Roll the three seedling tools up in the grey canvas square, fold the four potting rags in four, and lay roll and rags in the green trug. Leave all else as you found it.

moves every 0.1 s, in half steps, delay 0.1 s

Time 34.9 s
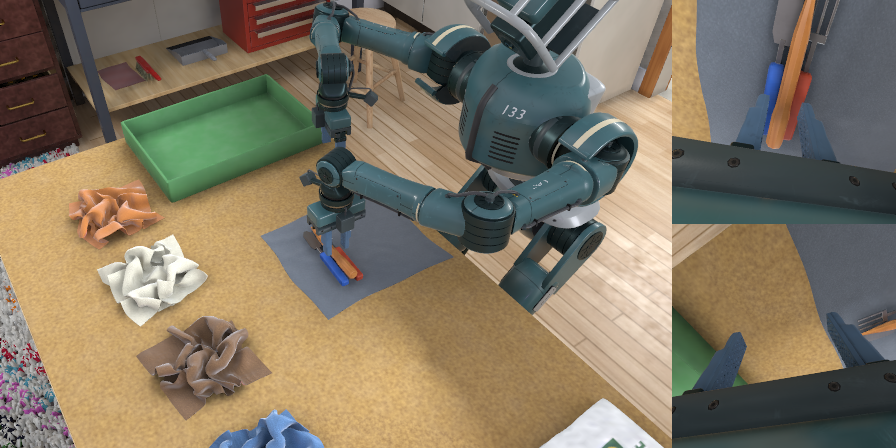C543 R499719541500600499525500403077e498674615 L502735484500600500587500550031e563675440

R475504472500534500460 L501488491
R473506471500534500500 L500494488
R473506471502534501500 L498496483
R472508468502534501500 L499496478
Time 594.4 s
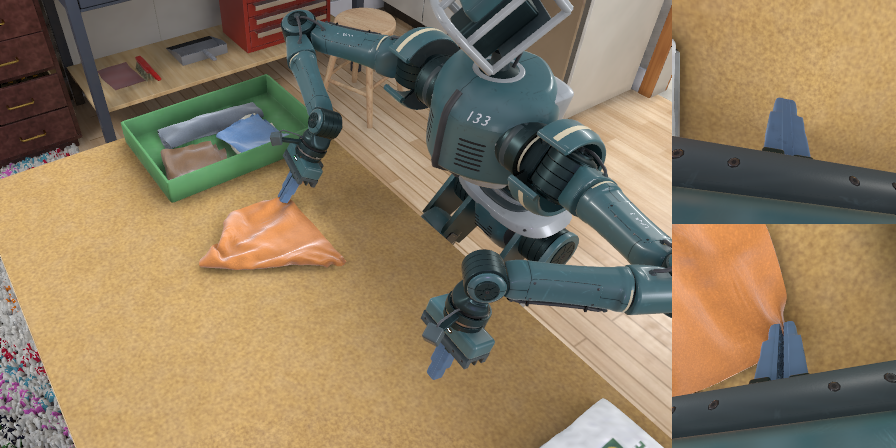C543 R469744532453587482464500593003e483678615 L541721395476596487450500587000e630672400

R475500533500494500500
R477500531500494500500
R485500520
hold
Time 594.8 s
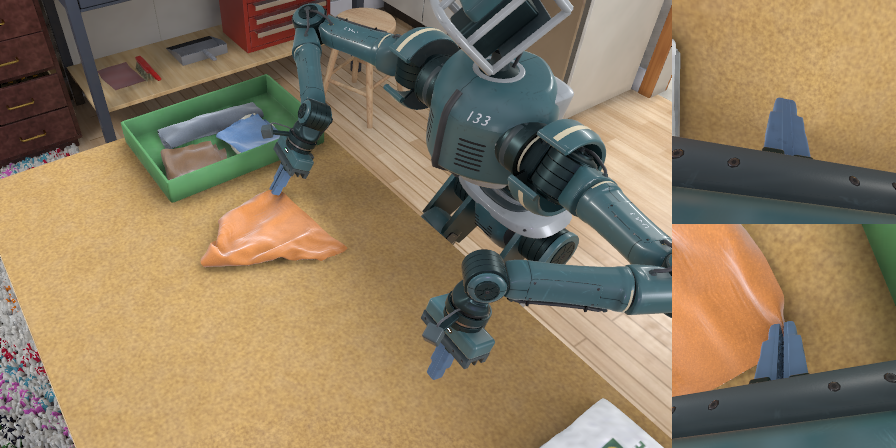C543 R464744538454587480460500592003e489678623 L541721395476596487450500587000e630672400

hold
hold
L498500506498500500534
L483500534498500502500
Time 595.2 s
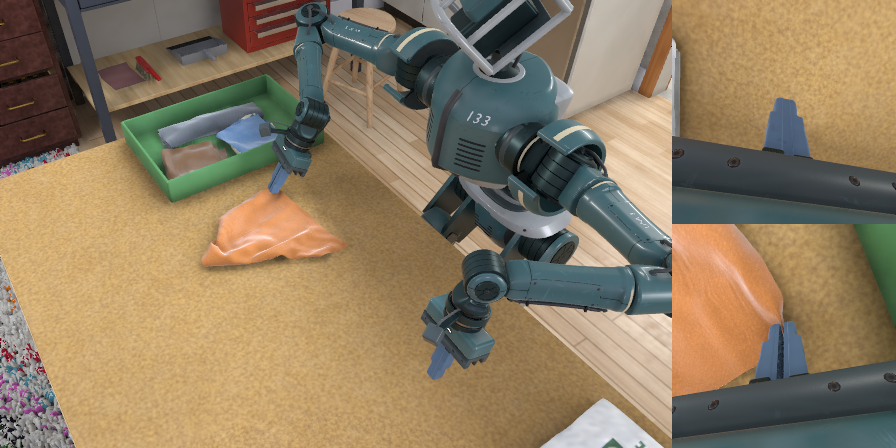C543 R464744539454587480460500592003e489678623 L541721395476596486450500587000e630672400

L466500565498498506500
L460500579496498506500
L462502579496498506500
L462502579496498506500
